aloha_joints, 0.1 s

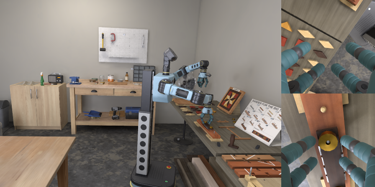R joints 81 24 -96 98 -100 81 -113, 438 -40 73, 0 0 -100, 99 13 0, 34, tips 18 -25 131, 19 25 131, -19 25 131, -19 -25 131. L joints 121 63 -92 113 114 -107 100, 394 251 347, 0 -1 -100, -69 -73 0, 48, tips 19 32 131, 19 -32 131, -19 -13 131, -19 12 131. Torso joints 680. Base. Camera 236 -1767 660, -22 95 -21, 97 23 4
[2.120, 1.095, -1.611, 1.972, 1.989, -1.871, 1.752, 0.43, 0.019, 0.032, 0.131, 0.019, -0.032, 0.131, -0.019, -0.013, 0.131, -0.019, 0.012, 0.131, 1.412, 0.425, -1.675, 1.705, -1.744, 1.416, -1.967, 0.30, 0.018, -0.025, 0.131, 0.019, 0.025, 0.131, -0.019, 0.025, 0.131, -0.019, -0.025, 0.131, 0.680, 0.000, 0.000, 0.000]

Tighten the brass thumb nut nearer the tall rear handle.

[2.120, 1.095, -1.611, 1.971, 1.989, -1.871, 1.752, 0.43, 0.019, 0.032, 0.131, 0.019, -0.032, 0.131, -0.019, -0.013, 0.131, -0.019, 0.013, 0.130, 1.411, 0.425, -1.673, 1.697, -1.735, 1.420, -1.977, 0.30, 0.018, -0.025, 0.131, 0.019, 0.025, 0.131, -0.019, 0.025, 0.131, -0.019, -0.024, 0.131, 0.680, 0.000, 0.000, 0.000]
